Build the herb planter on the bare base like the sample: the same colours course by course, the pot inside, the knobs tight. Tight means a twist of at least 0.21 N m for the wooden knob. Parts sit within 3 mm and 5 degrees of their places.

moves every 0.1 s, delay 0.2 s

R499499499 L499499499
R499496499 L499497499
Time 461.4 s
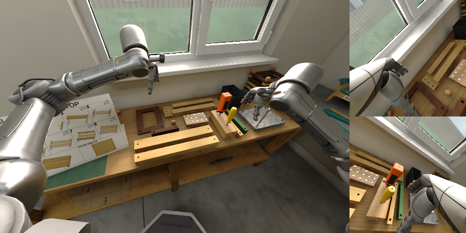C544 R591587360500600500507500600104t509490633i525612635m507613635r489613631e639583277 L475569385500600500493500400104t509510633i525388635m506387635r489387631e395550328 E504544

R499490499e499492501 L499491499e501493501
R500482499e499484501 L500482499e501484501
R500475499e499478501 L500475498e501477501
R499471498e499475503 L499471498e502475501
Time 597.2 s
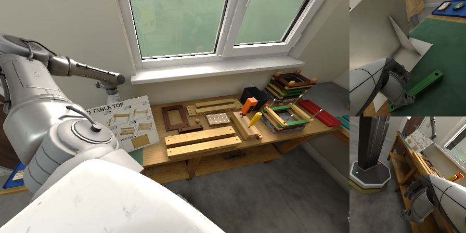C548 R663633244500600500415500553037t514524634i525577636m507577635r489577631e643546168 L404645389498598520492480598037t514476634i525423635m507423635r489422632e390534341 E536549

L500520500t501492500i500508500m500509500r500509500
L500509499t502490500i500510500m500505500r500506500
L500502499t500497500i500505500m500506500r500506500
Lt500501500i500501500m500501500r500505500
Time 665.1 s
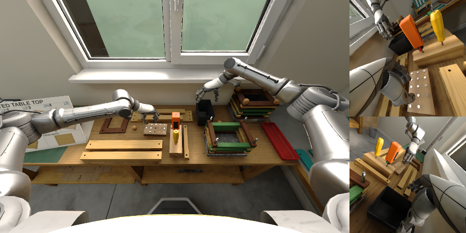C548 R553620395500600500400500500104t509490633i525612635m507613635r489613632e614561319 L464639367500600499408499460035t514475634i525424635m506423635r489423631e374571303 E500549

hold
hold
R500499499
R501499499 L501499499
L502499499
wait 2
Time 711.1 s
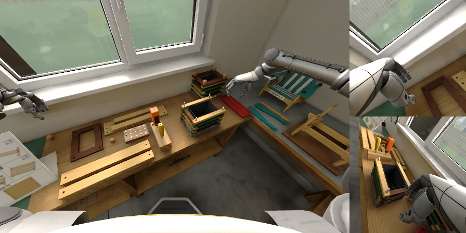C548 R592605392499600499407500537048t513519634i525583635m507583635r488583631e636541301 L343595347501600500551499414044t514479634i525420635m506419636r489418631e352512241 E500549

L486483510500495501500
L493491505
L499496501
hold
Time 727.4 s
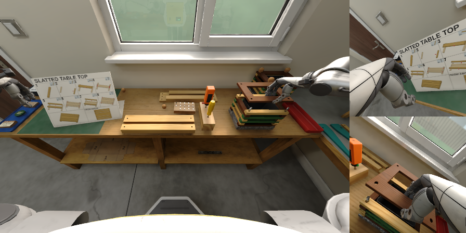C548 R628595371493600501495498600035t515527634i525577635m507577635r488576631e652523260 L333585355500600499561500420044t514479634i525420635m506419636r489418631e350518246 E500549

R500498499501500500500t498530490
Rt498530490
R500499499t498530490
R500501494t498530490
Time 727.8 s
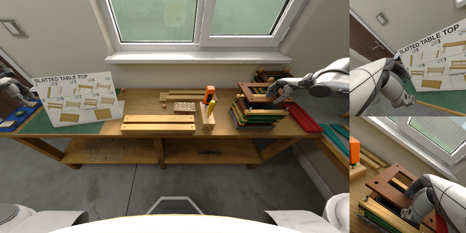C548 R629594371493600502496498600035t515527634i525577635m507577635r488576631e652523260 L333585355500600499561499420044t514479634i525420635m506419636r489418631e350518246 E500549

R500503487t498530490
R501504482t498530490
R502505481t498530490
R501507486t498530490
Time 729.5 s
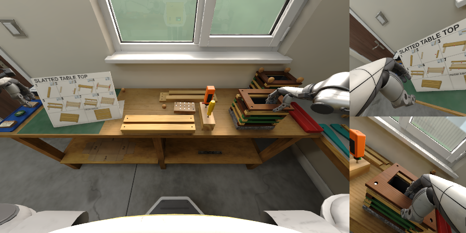C548 R629602363493600506496493600035t515527634i525577635m507577635r489576631e653523253 L333585355500600499561499420044t514479634i525420635m506419636r489418631e350518246 E500549

R504504499t497529490
R504505500498500500500t497530490r500495499
R501507501495500500500t498527492i498482495m500495499
R499507501494500500500t498512497i499492498m500498499r500498499
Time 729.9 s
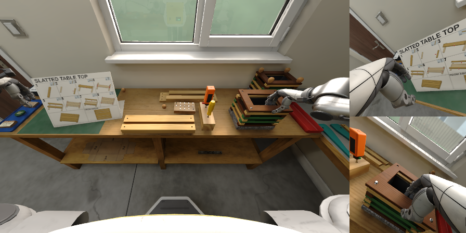C548 R630604363493599508496492600035t515527634i525577635m507577635r489576631e653523254 L333585355500600499561499420044t514479634i525420635m506419636r489418631e350518246 E500549

Rt500499500i500501500m499500500r500500499
R499499500m500501500r500501500
Ri500501500
Rt500501500i500501500m500501500r500501500
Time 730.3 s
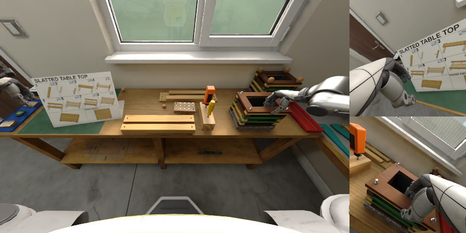C548 R629606363493600501496498600037t514525634i525578635m507578635r489577631e653525256 L333585355500600499561499420044t514479634i525420635m506419636r489418631e350518246 E500549

Rt500499500i500502500m500502500r500502500
Rt499495500i500505500m500505500r500505500
Rt499493500i500504500m500505500
Rt499496500i500501500m500503500
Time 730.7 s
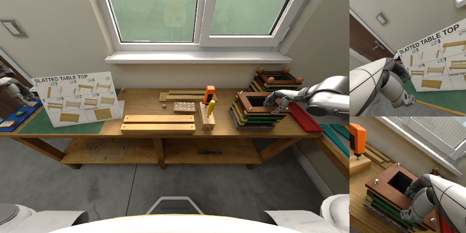C548 R629606364493600502496498600040t514524634i525580635m507579635r489578631e653525257 L333585355500600499561500420044t514479634i525420635m506419636r489418631e350518246 E500549

Rm499500500
R500491499m500499500
R498480499t500502500i500499500m500500501
R485470499501496500500i500498500m500497500r500499500
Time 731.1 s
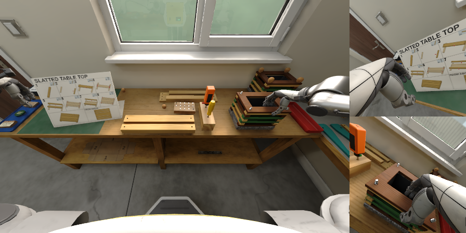C548 R629606364493600502496498600049t513518634i525583635m507584635r489583631e653525257 L333585355500600499561499420044t514479634i525420635m506419636r489418631e350518246 E500549

R468468499501492499500t500506500i499497500m500499500
R456470500500489499500t500501500i500499500r500500501
R450473501500488499500m500499500r500499500
R448477500500488499500r500499500e497498516
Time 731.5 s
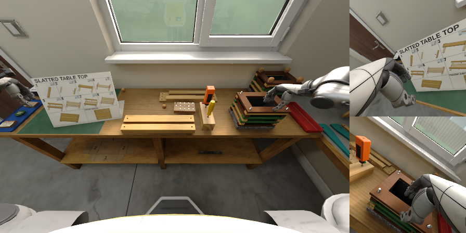C548 R623596364493600502491497600044t514521634i525581635m507582635r489582631e653522255 L333585355500600499561500420044t514479634i525420635m506419636r489418631e350518246 E500549

R447479498501488499500
R447483496501487500500
R446487495500487500500
R445492494500488499500
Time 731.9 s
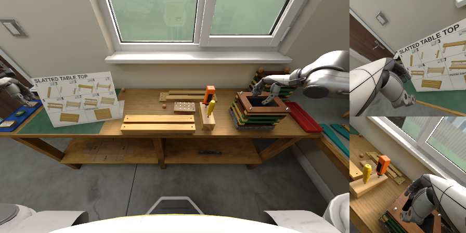C548 R600586364495600502472497596044t514521634i525581636m507581635r489581631e651521262 L333585355500600499561499420044t514479634i525420635m506419636r489418631e350518246 E500549

R444496492500489499500
R444500491500489500500e492507531
R445503490500489500500e490507533
R445507493500489500500
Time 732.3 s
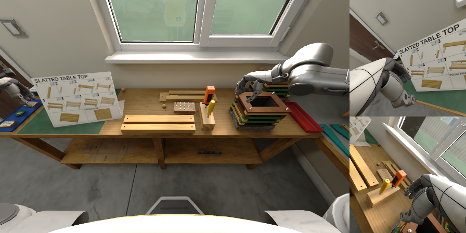C548 R580583362497600501458497591044t514521634i525581636m507581635r489581631e650523270 L333585355500600499561499420044t514479634i525420635m506419636r489418631e350518246 E500549

R446510498500489500500
R447514505500490500500
R449516510501490500500
R452519516501491500500
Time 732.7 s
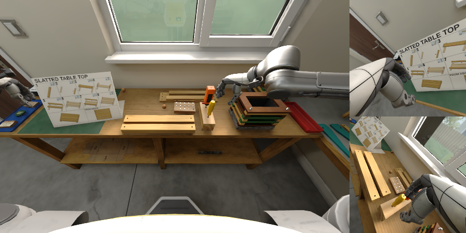C548 R555587360497600500443498582044t514521634i525581636m507581635r489581631e642530290 L333585355500600499561500420044t514479634i525420635m506419636r489418631e351518246 E500549

R455521521500492500500e468520545
R457523526500493500500e465519543
R459523529501493500500
R461524530501493500500
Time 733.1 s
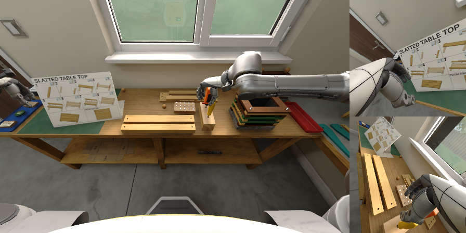C548 R537594366498600500434499575044t514521634i525581636m507581635r489581631e633536304 L333585355500600499561500420044t514479634i525420635m506419636r489418631e351518246 E500549

R462524530501493500500
R462524530501493500500
R461523531501493500500
R462523531501494500500
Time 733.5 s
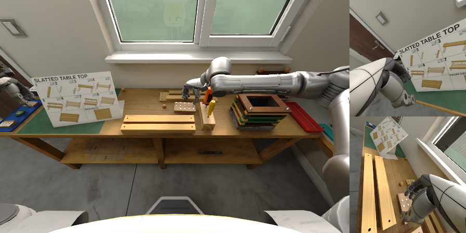C548 R520603378499600500427500568044t514521634i525581636m507581635r489581631e618544319 L333585354500600499561499420044t514479634i525420635m506419636r489418631e351518245 E500549

R462523531501494500500
R462524530501494500500e449513521
R461523531502493500500
R463523530502494500500
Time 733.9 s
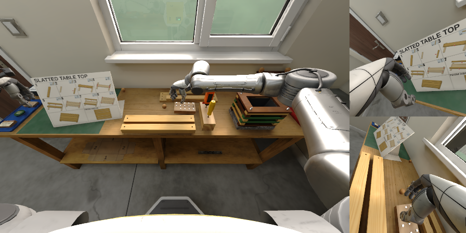C548 R502615392500600499420501560044t514521634i525581636m507581635r489581631e594551332 L333585354500600499561500420044t514479634i525420635m506419636r489418631e351517245 E500549

R465521529501494501500
R472517523501495501500
R480511517
R491506509502499500500
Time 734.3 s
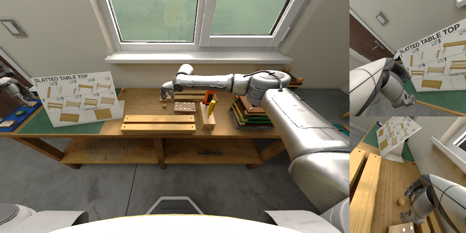C548 R486625403500600499415501552044t514521634i525581636m507581635r489581631e573557336 L334585354500600499561499420044t514479634i525420635m506419636r489418631e351517245 E500549

R498501504
hold
hold
hold
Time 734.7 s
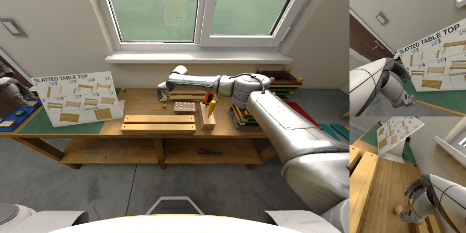C548 R482627407500600500414500550044t514521634i525581636m507581635r489581631e568559337 L334585354500600499561499420044t514479634i525420635m506419636r489418631e351517245 E500549

hold
hold
R502499499
hold
R502499499
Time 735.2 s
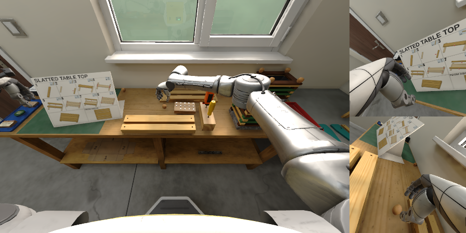C548 R482627407500600500414500551044t514521634i525581636m507581635r489581631e568559337 L334585354500600499561499420044t514479634i525420635m506419636r489418631e351517245 E500549

hold
hold
R501508498
R501519498
R501529499
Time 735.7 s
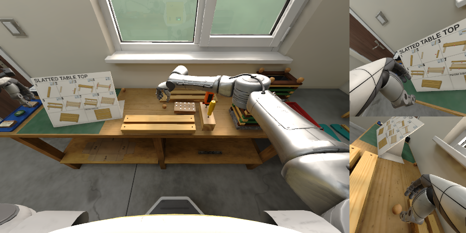C548 R482628407500600500414500551044t514521634i525581636m507581635r489581631e568559337 L334585354500600499561499420044t514479634i525420635m506419636r489418631e351517245 E500549

R501532500e486519497
R502528499e487517498
R501520498e490512498
R501509498
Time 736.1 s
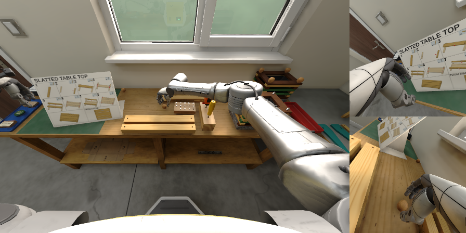C548 R482639407500600500414500551044t514521634i525581636m507581635r489581631e566565336 L334585354500600499561499420044t514479634i525420635m506419636r489418631e351517245 E500549

R501502499
R501499499
Rt500502500i500498500m500499500r500498500
Rt501505500i500494500m500495500r500495500
Rt501508500i500491500m500492500r500492500
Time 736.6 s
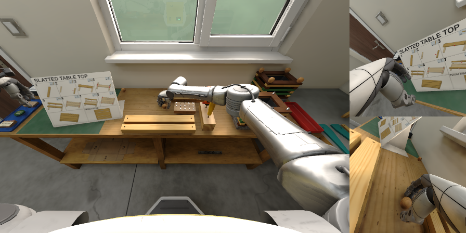C548 R483643408500600500414500551044t514521634i525581636m507581635r489581631e564568335 L334585354500600499561499420044t514479634i525420635m506419636r489418631e351517245 E500549

Rt502510500m500490500r500490500
Rt501504500i500494500m500495500r500495500
Ri500495500m500495500r500496500
Rt501510497i499494498m500497499r500496500
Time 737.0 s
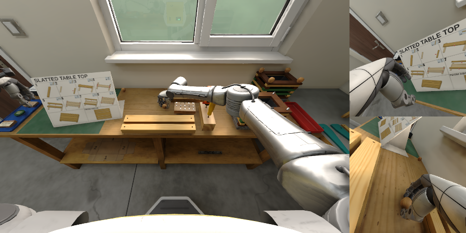C548 R483643408500600500414500551027t515529634i525572636m507572635r489571631e564568335 L334585354500600499561499420044t514479634i525420635m506419636r489418631e351517245 E500549

Rt502524493i498489496m500495498
Rt503528490i498487495m500494497
Rt502521493i499489496m500494497
Rt501520494i498486496m500491497r500498500
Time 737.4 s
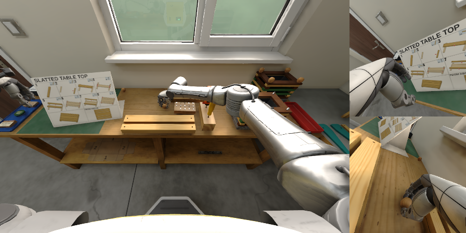C548 R483643408500600500414500551024t515531634i525570635m507572636r489567631e564568335 L334585354500600499561499420044t514479634i525420635m506419636r489418631e351517245 E500549

Rt501519495
Rt501519494
R501497498t501520494 L501497499
R501487498500499500500t501520494i499488496 L501490498
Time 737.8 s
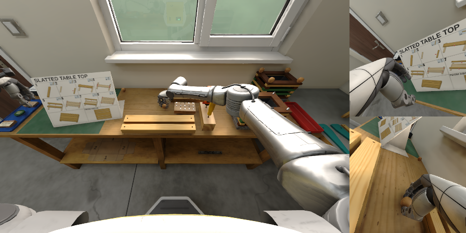C548 R483643408500600500414500551023t516532634i525570635m507572635r489565631e564568335 L334585354500600499561499420044t514479634i525420635m506419636r489418631e351517245 E500549

R503475498500498500500t501519494m500492497 L501480497
R511461494500495500500t501519494 L501469496
R521454489500491500500t501518494i498489497 L501465496
R527450486500487500500t501520494i498488497 L500469497
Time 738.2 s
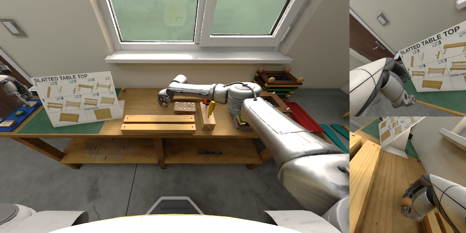C548 R483637407500600500413500549023t515531634i526570635m507571635r489565631e569563336 L334580354500600499561499420044t514479634i525420635m506419636r489418631e352515244 E500549

R528451485499485500500t501523493i498487496m499491497e530473498 L501477498
R528451485499484500500t502525491i498485495m499490496e527473497 L500489498
R528451485499485500500t502526491i498484495e522475498
R528451485499485500500t502525491
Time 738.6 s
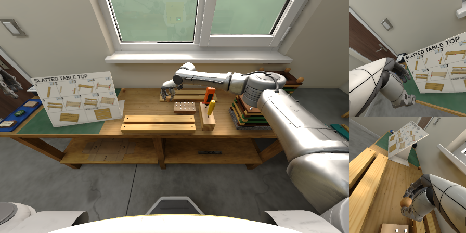C548 R493618402500600501405500533023t516532634i525570635m506571635r489565631e582552336 L333569353500600500561500420044t514479634i525420635m506419636r489418631e352513243 E500549

R528451484499485500500t501524491
R529451484499484500500t501524492i497485495 L502499499
R529452485498485500500t501523492
R528454486498485500500t501523492e509479497 L501498499
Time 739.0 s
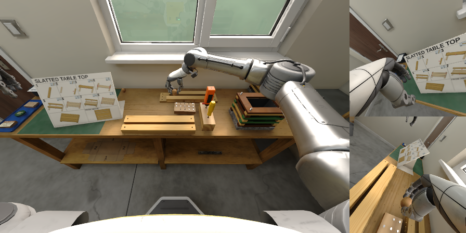C548 R503602397500600501401500515022t516532633i526570635m506571635r489565631e590546334 L333570353500600499561499420044t514479634i525420635m506419636r489418631e353513243 E500549

R525457487499487500500t501522492i498486495
R520465489499489500500t501522493m500491497
R514476491499492499500t501522493
R508487495t501523492
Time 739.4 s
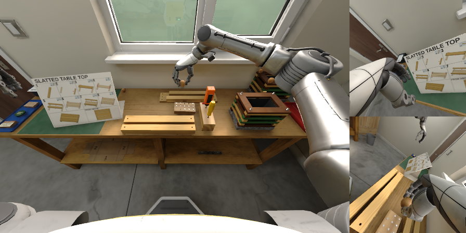C548 R514582391500600501400500493023t516532634i525570635m506571635r489565631e598536331 L333570353500600499561499420044t514479634i525420635m506419636r489418631e352513243 E500549

Rt500520494i499487496
Rt499516495i499490497m500493497
Rt499516495
Rt499516495 B500499499
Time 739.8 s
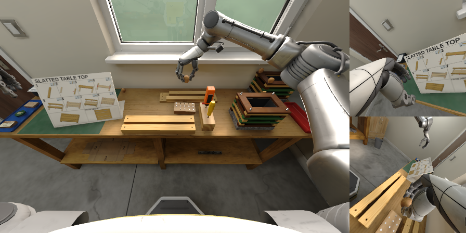C548 R517577390500600500401500488023t516532634i525570635m506571635r489565631e598535330 L333570353500600499561499420044t514479634i525420635m506419636r489418631e352513243 E500549

Rt499518495i498489497m500492497 B504496492
Rt500518495 B512489478
R503500501500500501500t500519494 B521481462
Rt499519494i498488496 B528474447
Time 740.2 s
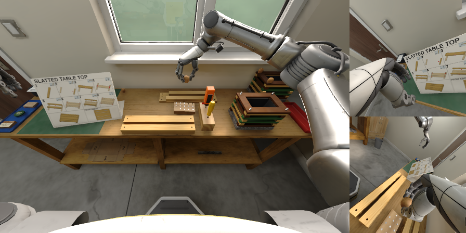C548 R517577390501600500401501488023t515531634i525570635m506571635r489565631e598535331 L333570353500600500561499420044t514479634i525420635m506419636r489418631e353513243 E500549

Rt499519494 B533468436
R503500499t499518494 B537464428
Rt499519494 B539462425
Rt499519494 B538462426
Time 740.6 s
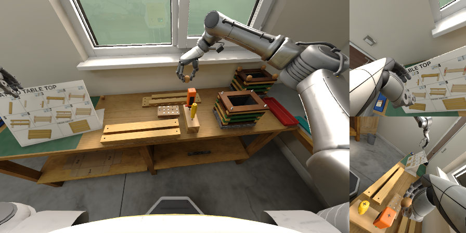C548 R518578390500600499401500488023t515531634i525570635m506571635r489565631e603535330 L334570354500600499560499420044t514479634i525420635m506419636r489418631e356513249 E500549

Rt499520494 B535465431
Rt499520494 B531469439
Rt499520494 B525476452
Rt499520494 B517484467
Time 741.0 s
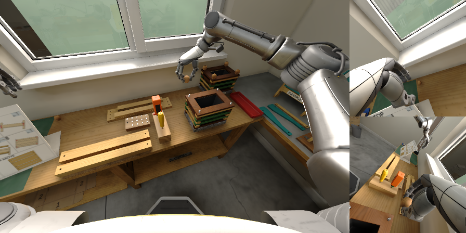C549 R517578390500600499401500488023t515531634i525570635m506571635r489565631e598535330 L333570353500600499561499420044t514479634i525420635m506419636r489418631e352513242 E500549

Rt499520494 B508493483
Rt499519494
Rt498519494
Rt498519494
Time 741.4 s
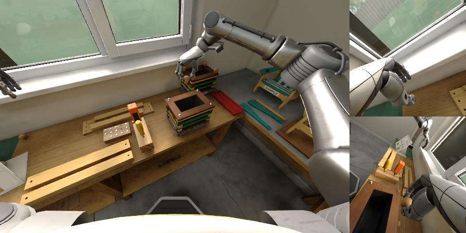C549 R516577389499600499401499488023t515531634i525570635m506571635r489565631e597535329 L333570352500600499561499421044t514479634i525420635m506419636r489418631e351512241 E500549

Rt498520494
Rt498520494
Rt498520494
Rt498519494
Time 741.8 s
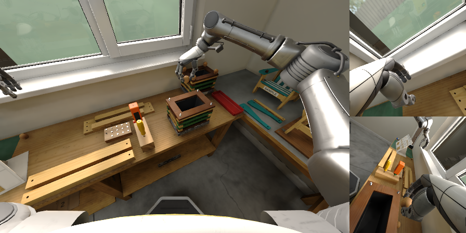C548 R517577390500600500401500488023t515531634i525570635m506571635r489565631e598535331 L333570353500600499561499420044t514479634i525420635m506419636r489418631e353513243 E500549

Rt498519494
Rt498519494
Rt498520494
Rt497520494 L498498497500498501500i500499500
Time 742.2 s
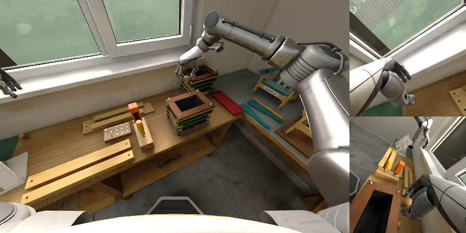C548 R517577390500600500401500488023t515531634i525570635m506571635r489565631e598535331 L333570353500600499561499420044t514479634i525420635m506419636r489418631e353513243 E500549

Rt497519494 L488498490501494502500
Rt497519494 L475498482502488504500
Rt497519494 L463497475503482506500
Rt497519494 L456497471503478507500
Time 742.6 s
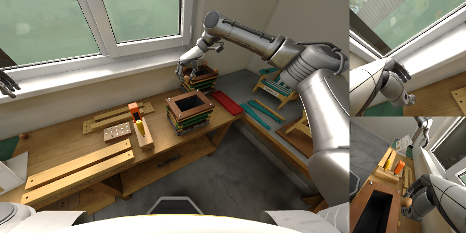C548 R517577390500600500401500488023t515531634i525570635m506571635r489565631e598535330 L331570352499600500563500423044t514479634i525419635m506419636r489418631e353512242 E500549

Rt497519494 L453497469504477507500
Rt497519494 L453498470505477507500
Rt497519494 L454503470506477507500
Rt497519494 L460513474505480506500
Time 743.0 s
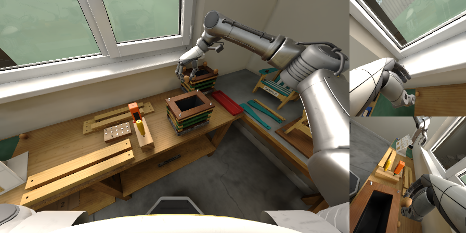C548 R517577390500600500401500488023t515531634i525570635m506571635r489565631e598535331 L311569340489599503584511447044t514479634i525419635m506419636r489418631e356505237 E500549

Rt496519494 L473529482503487504500
Rt496519494 L487542490501493502500
Rt496519494 L496547496501497501500
Rt496519494 L499546500
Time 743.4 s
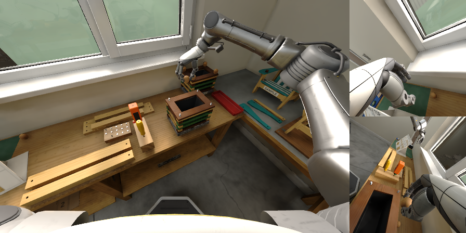C548 R517577390500600500401500488023t515531634i525570635m506571635r489565631e598535331 L297575332482598506593519468044t514479634i525419635m506419636r489418631e356505237 E500549

Rt496519494 L499545504
Rt496519494 L496544507
Rt496519494 L491543511
Rt496519494 L487542513
